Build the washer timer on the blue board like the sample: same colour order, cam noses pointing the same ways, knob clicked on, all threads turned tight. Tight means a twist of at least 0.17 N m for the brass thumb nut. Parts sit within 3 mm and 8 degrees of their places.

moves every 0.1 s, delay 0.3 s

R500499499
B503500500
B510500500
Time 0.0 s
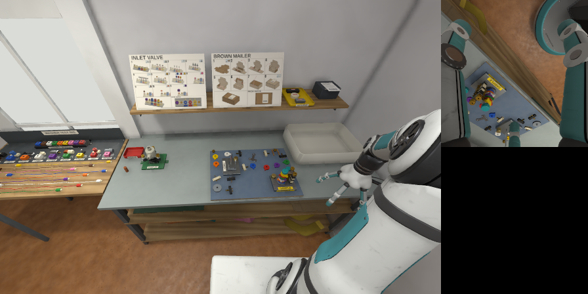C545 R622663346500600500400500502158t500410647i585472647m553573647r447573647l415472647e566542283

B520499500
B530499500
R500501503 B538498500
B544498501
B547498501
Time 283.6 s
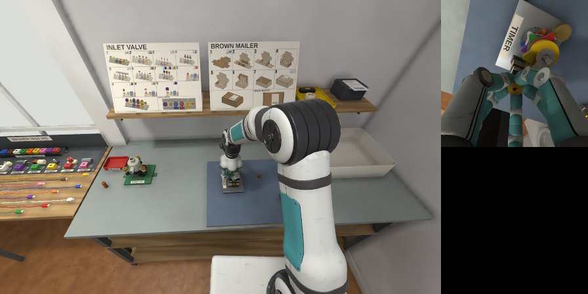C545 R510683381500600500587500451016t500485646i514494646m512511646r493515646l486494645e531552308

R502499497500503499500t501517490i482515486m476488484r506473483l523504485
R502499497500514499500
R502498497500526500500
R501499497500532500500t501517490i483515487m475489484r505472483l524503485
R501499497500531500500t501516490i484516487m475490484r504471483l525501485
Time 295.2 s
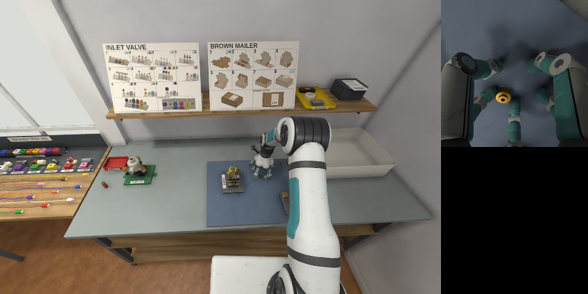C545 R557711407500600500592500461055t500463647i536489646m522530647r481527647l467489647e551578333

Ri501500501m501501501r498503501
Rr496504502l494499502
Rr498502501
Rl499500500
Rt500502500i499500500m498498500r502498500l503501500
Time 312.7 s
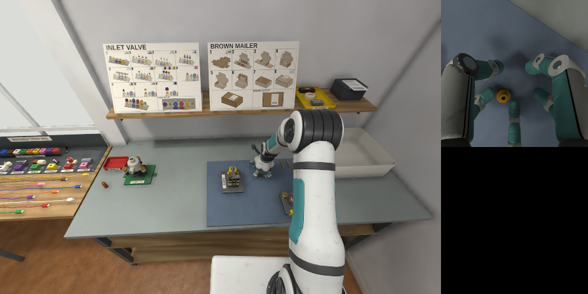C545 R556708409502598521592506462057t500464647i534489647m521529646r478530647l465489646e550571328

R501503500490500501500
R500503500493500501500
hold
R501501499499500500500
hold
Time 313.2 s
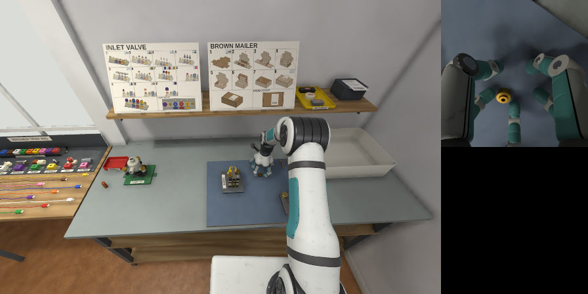C545 R556710410500600500592500461057t500464647i534489647m521529646r478530647l465489646e551578334

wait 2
Rt500503500i497501500m499498500r503497499l503501500
Rt500503499i496501499m498497499r503496498l503501499
Rt500509497i488504496m493490496r508488495l512504496
Rt500501500i499500500m499499500r501499500l501501500
Rt500504499i495502498m497496499r503496499l505502499
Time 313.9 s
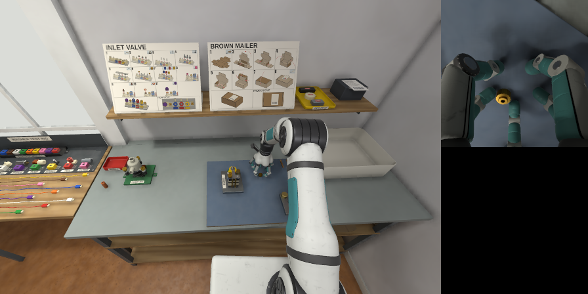C545 R556711410500600498592500461054t500465647i533489647m521528646r479529647l466489646e551580335

Rt500508497i488504495m493491496r507490495l512504495
Rt500498501i503499502m502502502r497503502l497500502
Rl494499503
Rr492507504l490500504
Rr495503502
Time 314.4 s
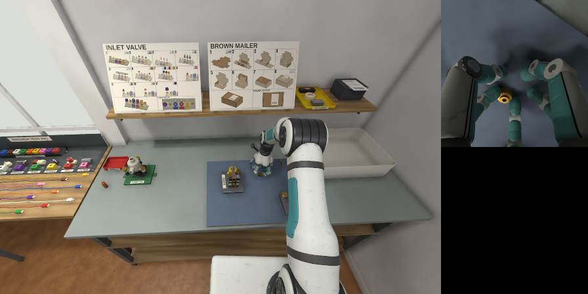C545 R556711410500600498592500461034t500474644i522493643m514519643r487522644l476490644e551580335

Rr499500500l499500500
Rr503496501l505501501
Rm500501500l505501501
Rr503496501l505501501
Rr503496501l505501501
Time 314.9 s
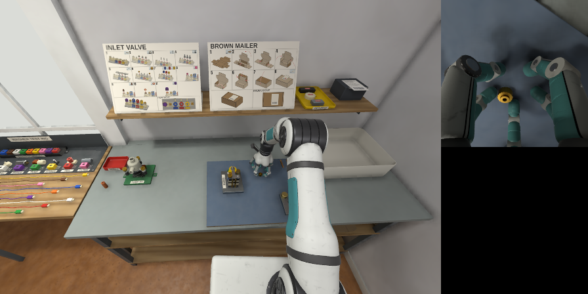C545 R556711410500600498592500461050t500467646i531490647m519526647r479527647l467490647e551580335

Rl505502501
Rr503496500
Rr503496500l504503500
Rr502495500l504503500
Rr501495500l504503500
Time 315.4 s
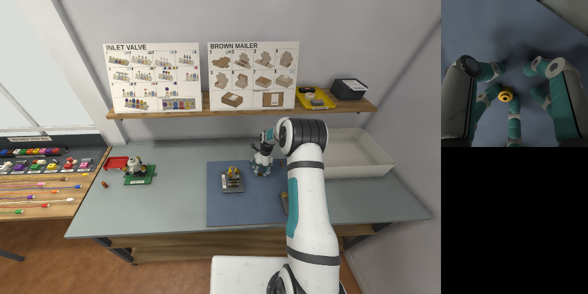C545 R556711410500600498592500461047t500467646i531490647m519527647r483524650l472490650e551580335

Rr500494500
Rr499493500l504503500
Rr497492500
Rr496491500
R500501499
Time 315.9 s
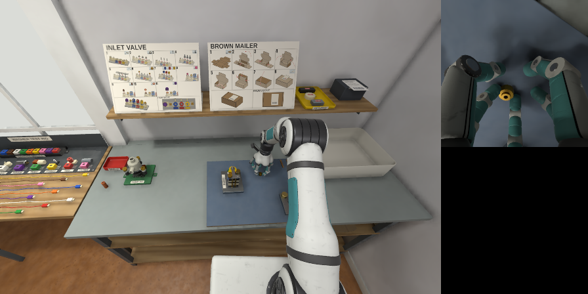C545 R556710410499600498592500461045t500467646i531490647m519527647r485522651l473491652e551580335

R500499499r497491499
R500496499l504505499
R500493498
R500492498r500492499l503506500
hold
hold
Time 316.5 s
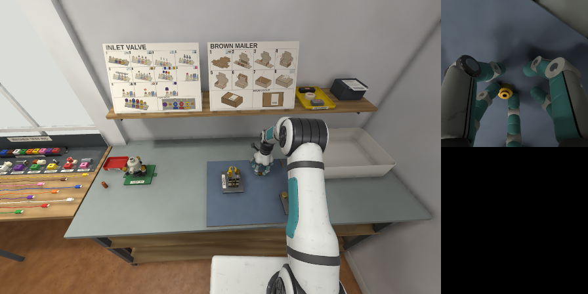C545 R556709410500600498592500461045t500467646i531490647m519527647r483520653l473489653e551579334

hold
R501497499503500500500
R501496498506500499500
R501495496510500499500
R500495495513500499500
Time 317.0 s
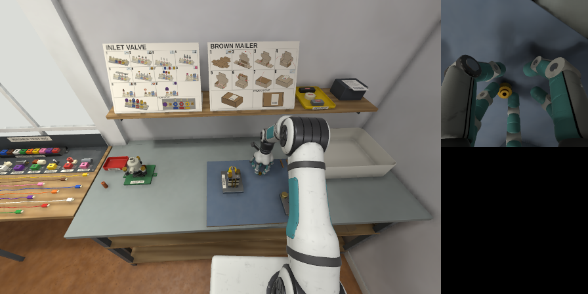C545 R556708410500600499592500461044t500467646i531490647m519527647r484519654l472488654e551578333

R500495495516500499500
R500496495517500499500
R500496495518500498500
R501495495519500498500
R500496494519500499500
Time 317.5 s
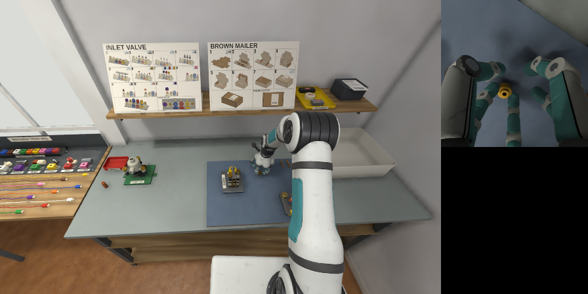C545 R556706409501598518592506462044t500467646i531490647m519527647r484519654l472488654e550570328

R500497493519500499500
R500498494519500498500
R500499494518500498500
R501499494518500498500
R500499494519500499500
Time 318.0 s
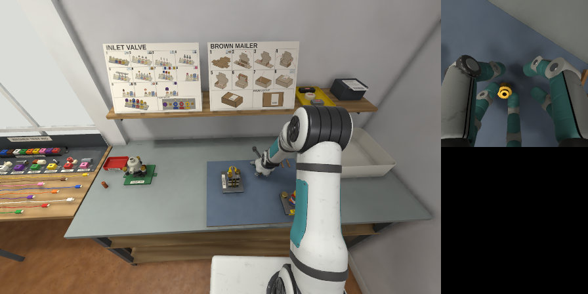C545 R556704407504585553592517466044t500467646i531490647m519527647r484519654l472488654e549563322

R500500494519500499500
R500500495518500498500
R501501495517500498500
R501501495516500499500
R500501495514500499500
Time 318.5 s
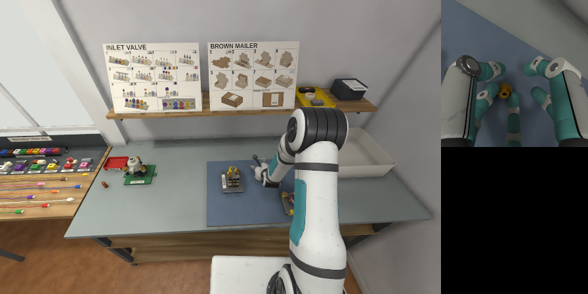C545 R556703405506565576593524472044t500467646i531490647m519527647r484519654l472488654e550566325

R500502496512500499500
R500502497510500499500
R501501497507500499500
R501500498505500500500
R501500499503500500500
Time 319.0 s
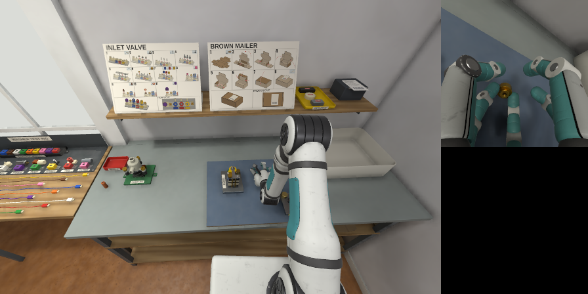C545 R556704404508542591594528479044t500467646i531490647m519527647r484519654l472488654e550577333

R501500499
hold
hold
hold
R500499499502500500500
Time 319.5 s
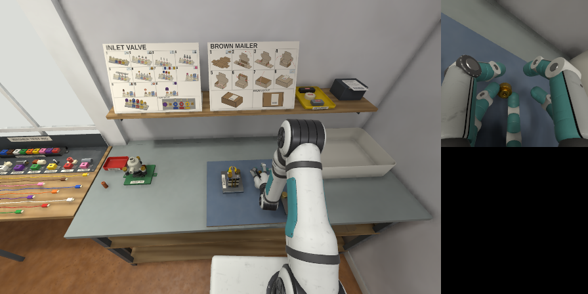C545 R556704403508534594594529481044t500467646i531490647m519527647r484519654l472488654e550582336

R500499498504500500500
hold
hold
hold
Rr500495499l503505499
Rr500498500l501502500
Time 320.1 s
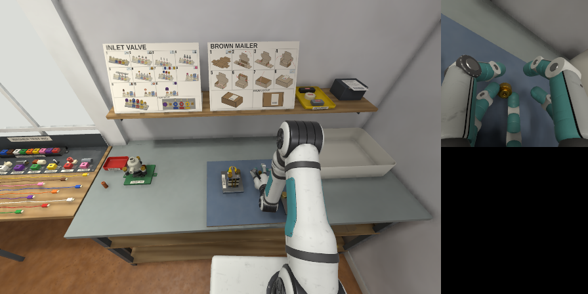C545 R556704403508531595594529482044t500467646i531490647m519527647r484519654l472488654e550583337

Rr500500499l499500500
Rt500499500i501500500m501501500r500500499
Rt500498500i502499500r499500499l499500499
Rt500498500m501502500r499501500
Rt500496500i504499500m502503500r497502500l497499499
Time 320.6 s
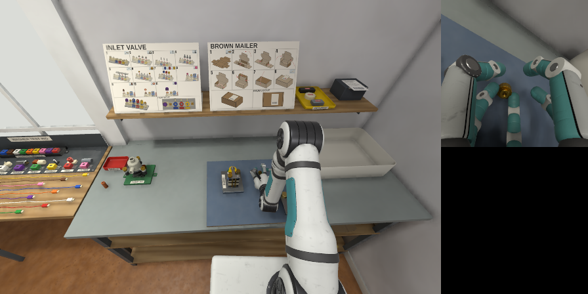C545 R556704403508531595594529482045t500467646i531490647m519527647r484520654l471488654e550583337

Rt500493500i506498500m504505500r498503497l497500497
Rt500493500m504505499r499502495l499502495
Rt500496500m502503500r500502495l500502495
Rt500500501i500500499m500501500r499503497l499501497
Rt500502500m499499500r498505498l496499498
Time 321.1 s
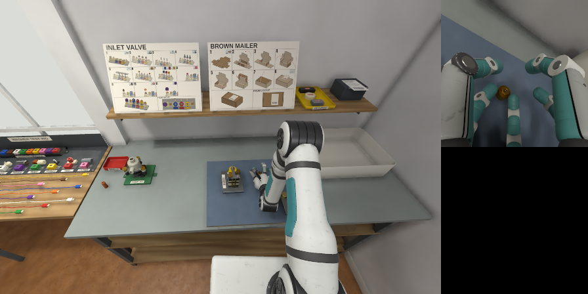C545 R556704403508531595594529482054t500461646i536489647m522531647r482522652l469488652e550583337

Rt500503500i498501500m499498500r496506499l496499499
Rt500503499i497501500m499497500l495499499
Rt500503500m498497500
Rt500503500l496500500
Rm499499500r498503500l495500500
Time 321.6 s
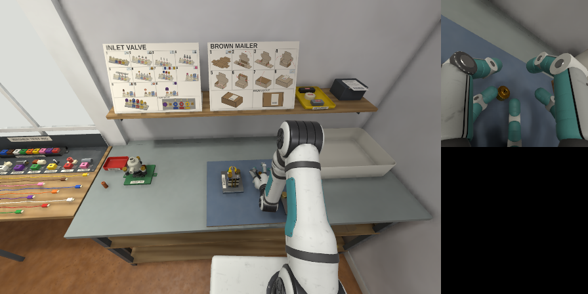C545 R556704403508531595594529482057t500461647i536489647m522531647r481527647l468489647e550583337

Rt500501500r497503500
R500497499498500500500
R500495500496500500500r497504501l495500501
R500494502493500501500r498502501
R501495504489500501500r501500500l501500500
R502496506485500501500r501499500l502500500
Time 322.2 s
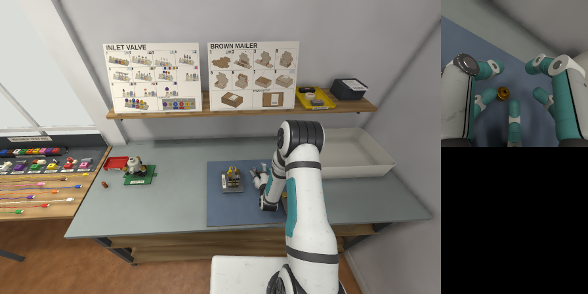C545 R556704403508532594594529482055t500464647i534489646m521529647r479529646l466489646e550582336

R502497506482500502500
R501498506481500502500r501499500
R501499507481500502500l501500500
R501500508481500502500
R501501507480500502500
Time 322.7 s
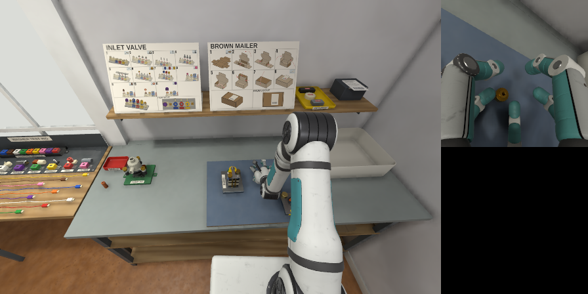C545 R556703406507553585593526476057t500464647i534489646m521529647r478530647l465489646e550571329

R501502506480500501500
R502502506481500501500
R501502506482500502500
R501503505483500502500
R501504504483500502500
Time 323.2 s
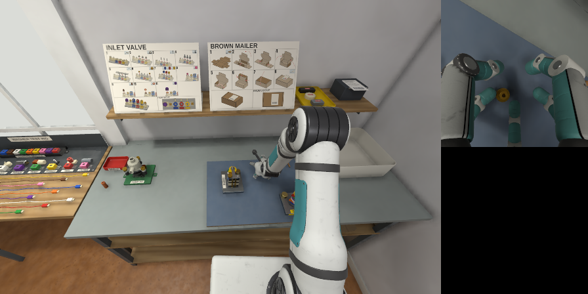C545 R556704409506579561593519467056t500464647i534489646m521529647r479529647l466489646e549564324

R502505504482500501500
R501505505481500502500
R501505505481500502500
R501505504483500501500
R500505503486500501500
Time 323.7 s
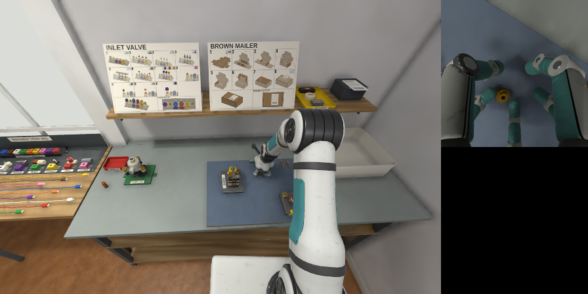C545 R556707412503595532592510463056t500464647i534489646m521529647r479529647l466489646e550569327

R500504501489500501500
R501503500492500501500
R501502500495500501500
hold
R501500499499500500500
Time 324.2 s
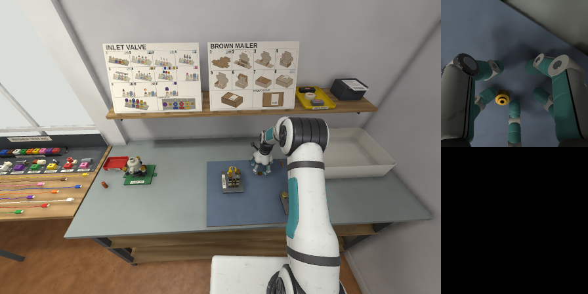C545 R556710413500600502592500461056t500464647i534489646m521529647r479529647l466489646e551581335

hold
hold
Rr500499500
Rt500504500i497501500m498497500r502497500l503501500
R500500499t500505500i496501500m497496500r503496500l504501500
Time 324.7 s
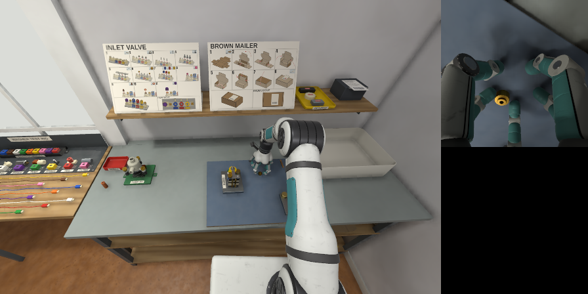C545 R556711413500600498592499461056t500464647i534489646m521529647r479529647l466489646e551583336

Ri496501500l504501500
Rt500502499i497501499m498497499r502497499l503501499
Rt500508497i489503496m493491496r507490496l511503496
Rt500501500i499500500m499499500r501499500l501500500
Rt500505499i494502498m496494498r504494498l506502498
Rt500496502i504499502m503504502r497504502l496499502
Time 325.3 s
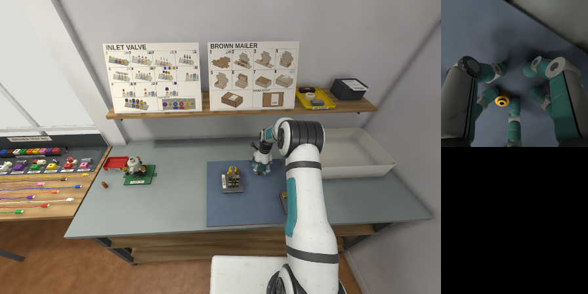C545 R556711413500600498592499461045t500469646i530490646m518525646r482525646l470490646e551583336

hold
hold
Rr502497501l504501501
Rr502497501l504501501
hold
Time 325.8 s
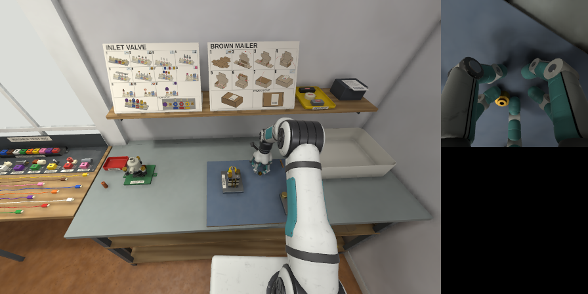C545 R556711413500600498592499461043t500470647i528491646m517524646r483523646l472491646e551583336

Rr502497500l504501500
Rr502497500l504502500
Rr502497500l504502500
Rr502497500l504502500
Rr502496500l504501500
Rr502496500l504502500
